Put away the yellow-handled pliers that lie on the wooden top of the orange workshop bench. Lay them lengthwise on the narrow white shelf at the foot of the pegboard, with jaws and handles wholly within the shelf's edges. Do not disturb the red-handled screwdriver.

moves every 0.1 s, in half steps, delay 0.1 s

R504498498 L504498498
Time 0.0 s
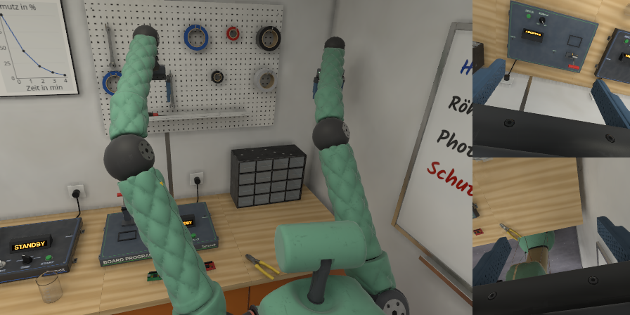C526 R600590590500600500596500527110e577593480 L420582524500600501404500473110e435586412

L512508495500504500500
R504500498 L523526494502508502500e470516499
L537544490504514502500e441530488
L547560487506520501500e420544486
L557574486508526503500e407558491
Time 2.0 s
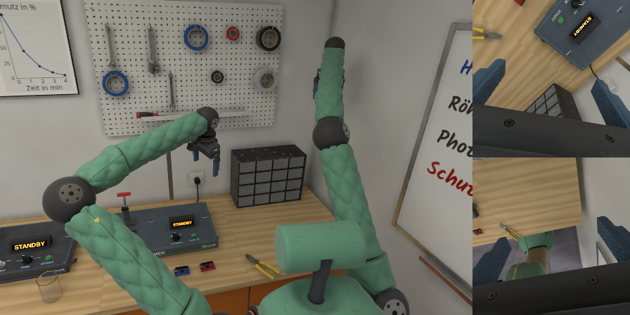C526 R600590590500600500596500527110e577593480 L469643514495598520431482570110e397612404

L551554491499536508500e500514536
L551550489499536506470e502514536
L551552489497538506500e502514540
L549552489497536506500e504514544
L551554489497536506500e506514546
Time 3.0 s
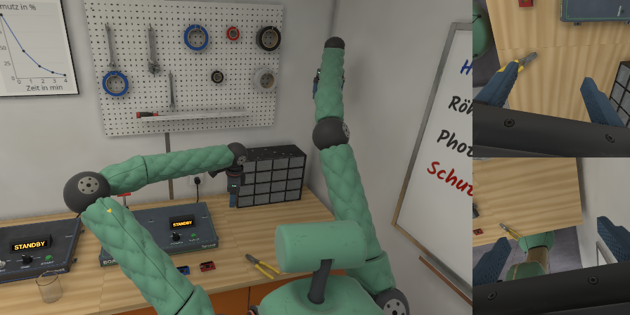C526 R600590590500600500596500527110e577593480 L497677509495598517499483599080e399617422

L551560489492536503500e514522559
L551564487492536503500e516526563
L553568487492536503500e519528566
L553570487492534501500e521532568
L555578487492536501500e523536572
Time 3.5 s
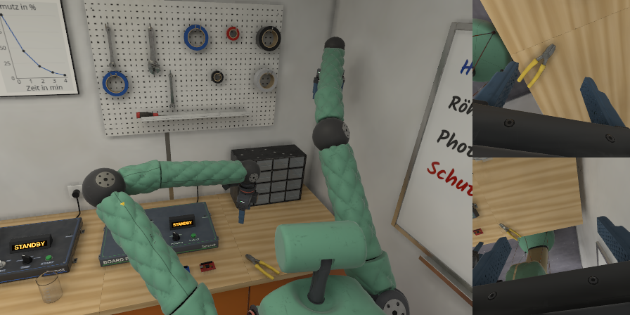C526 R600590590500600500596500527110e577593480 L511695506497599511533491594080e404622436

L555584487490536501500e526542578
L553588487490534499500e526548578
L549592487492532497500e523552574
L541590488492528497500e523554568
L533584489494520499500e520552560
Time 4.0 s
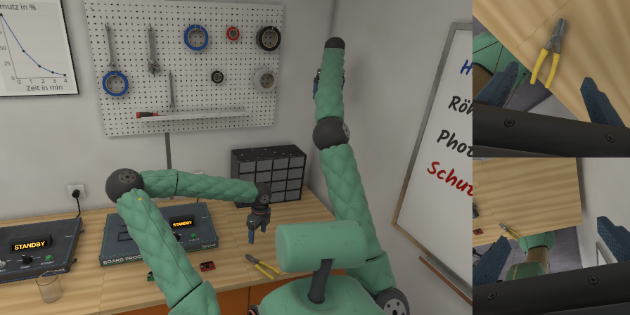C526 R600590591500600500596500527110e577593480 L524718503499600503560498580080e411632455

L523576490496512498500e517548551
L515562492e512538537
L507548493e507532527
L504538496e504528522
L502520498
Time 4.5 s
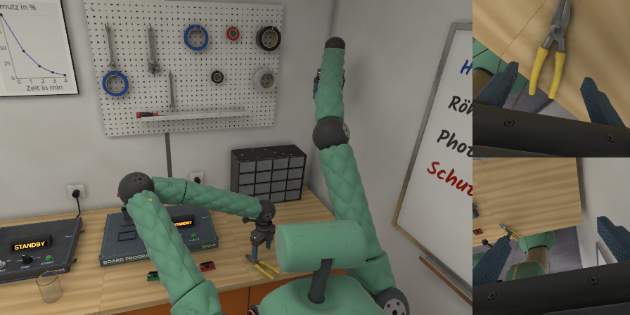C526 R600590590500600500596500527110e577593479 L529738501500600499568500573080e416641466

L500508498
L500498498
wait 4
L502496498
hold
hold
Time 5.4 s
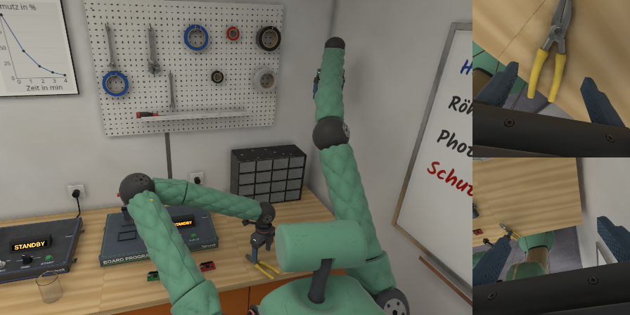C526 R600590591500600500596500527110e577592479 L529740501500600500568500574080e416642467

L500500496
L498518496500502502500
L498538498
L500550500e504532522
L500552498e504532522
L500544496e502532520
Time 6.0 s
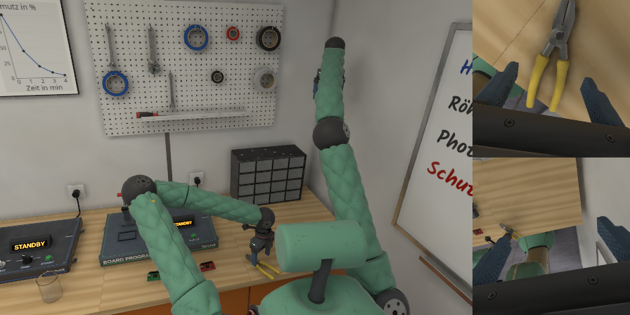C526 R600590590500600500596500527110e577593479 L529748501500600500568500573080e417646470

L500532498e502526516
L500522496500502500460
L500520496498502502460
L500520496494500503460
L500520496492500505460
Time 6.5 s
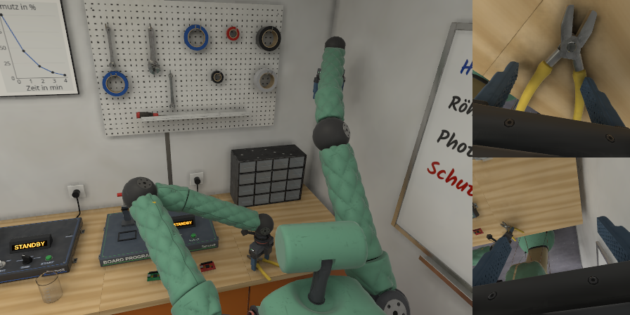C526 R600590590500600500596500527110e577593479 L529753501501600503569497573078e417648471

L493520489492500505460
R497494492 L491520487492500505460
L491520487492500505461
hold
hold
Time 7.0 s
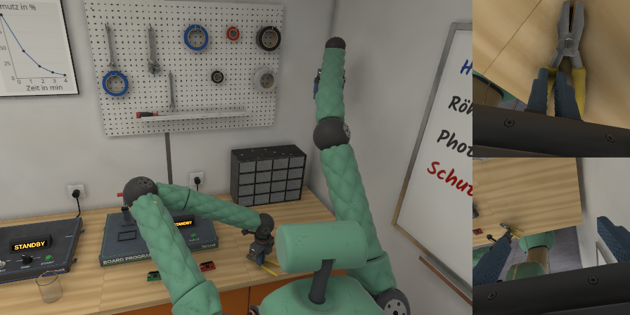C526 R600590590500600500596500527110e577593480 L529753501501600503569498573008e417648471

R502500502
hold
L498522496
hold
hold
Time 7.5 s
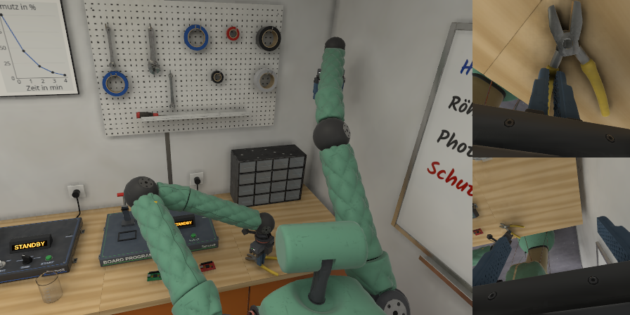C526 R600590590500600500596500527110e577593480 L529753501500600501569500573008e418648472

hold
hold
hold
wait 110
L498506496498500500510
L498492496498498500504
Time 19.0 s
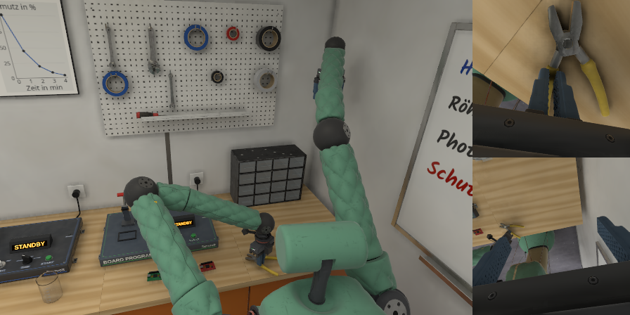C526 R600590590500600500596500527110e577593480 L529753501500600501569500573008e418648472

L500480498500492500500
L504470500500484500540
L509470505500476500540e510484499
L513476511500470500540e515486505
L514484515498468500540e515494509
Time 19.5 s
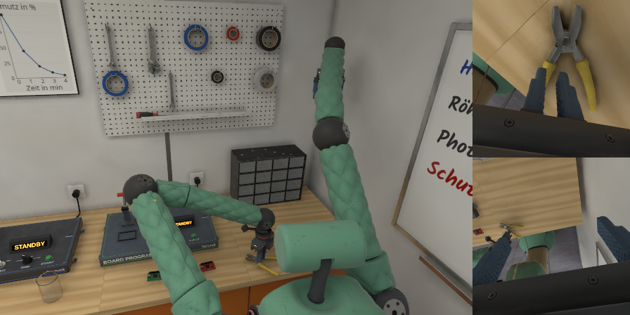C526 R600590590500600500596500527110e577593479 L530747502500600500557500582026e418645470

L512490517498470500540e513500511
L509496513500474500540e509502509
L507498507500480500527e507504509
hold
hold
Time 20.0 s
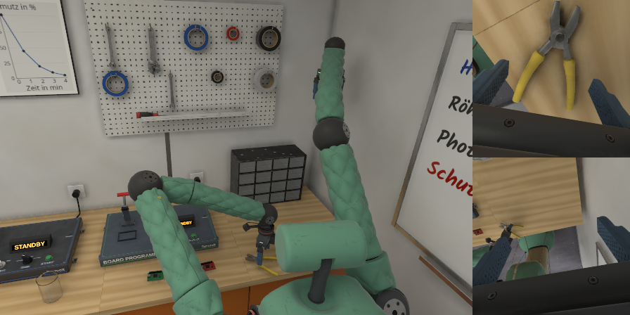C526 R600590591500600500596500527110e577593480 L532746506500600499536501593102e422642471

L500498498502500500500
hold
hold
hold
hold
L502518498
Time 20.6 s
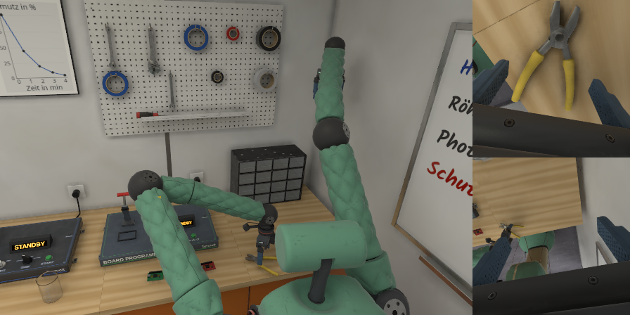C526 R600590591500600500596500527110e577593479 L532746506500600500536500593102e422641471

L504536498500498500500
L502540498
L502534498e504520516
R502498496 L502524498
L500512498
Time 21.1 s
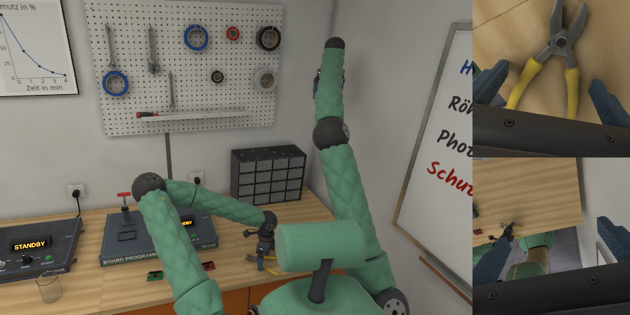C526 R600590591500600500596500527110e577593479 L533755506500600499535501594102e424645475

hold
L500500498
L500498498500500500460
L500498498500500500460
L500498498500500500460
L500498498500500500460
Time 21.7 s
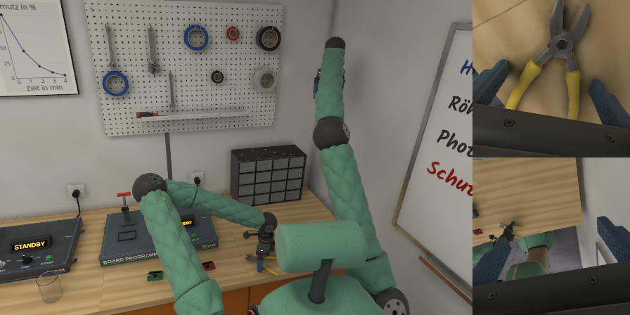C526 R601590590500600500596500527110e577593479 L533756506500600499535501594100e424646475

L502498498502500500460
L502498498502500500460
L500498498500500500460
L500498498498500500490
L500498498500500500490
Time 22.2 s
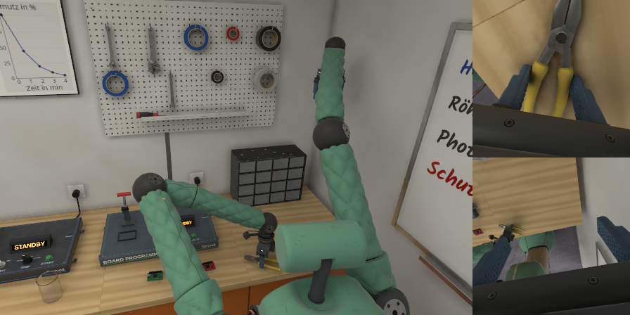C526 R601590590500600500596500527110e577593479 L533756506500600500535500594050e424646475

L500498498500500500490
hold
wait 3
R500496496 L500496498
R500488496e508504523 L500488498e498500502
R500478496e508492523 L500478498e498488502
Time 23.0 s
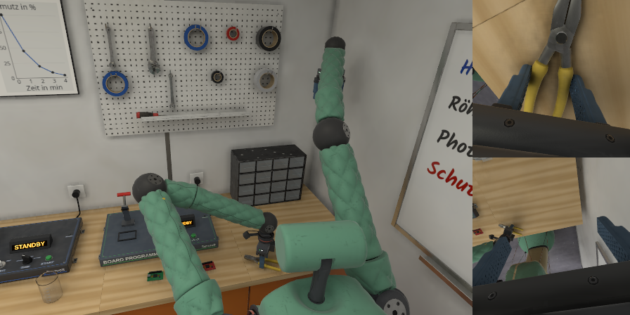C526 R601590591500600500596500527110e577593479 L533756506500600499535501594050e424646475

R499468494e506482522 L500466496e498478504
R501460494e506478523 L500458496e496474502
R502452496e511476529 L500450498e496470502
R500446496e517476532 L502444498e494464501
R500450498e515476529 L502448500e496466500
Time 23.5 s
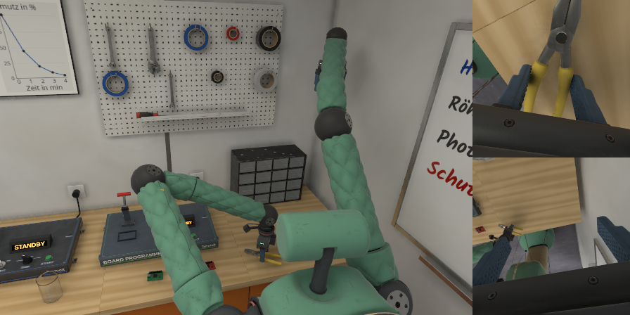C526 R601579590500600500596500527110e578584479 L533745506500600499535501594050e424638475

R500460496e509476525 L500458498e496472504
R500460496e509476525 L500460498e496472504
R498456496e511476525 L500456498e496470502
R500460496e509476525 L500458498e496472504
R500458496e509476525 L500456498e496470504
